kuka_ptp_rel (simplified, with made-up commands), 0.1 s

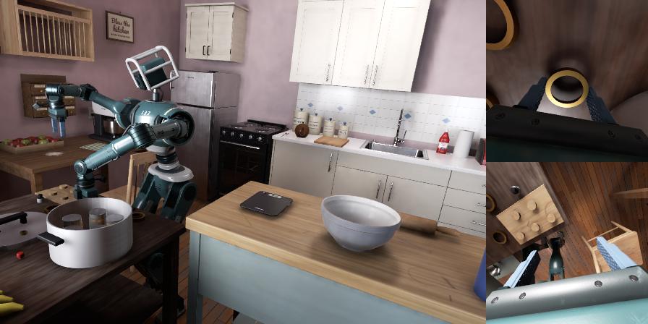R joints 129 63 -115 111 110 -94 45, 398 -299 286, -1 0 -100, 0 -100 0, 100. L joints 94 32 -124 97 -90 59 67, 451 154 22, 0 0 -100, -5 100 0, 67. Torso joints 401. Base. Camera 923 1426 633, -72 -64 -27, -68 73 8

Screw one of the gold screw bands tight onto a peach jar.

L: PTP_REL {A1 1.71, A2 1.19, A3 0.62, A4 1.32, A5 0.97, A6 1.43, A7 5.59}
L: GRIP(57.0)
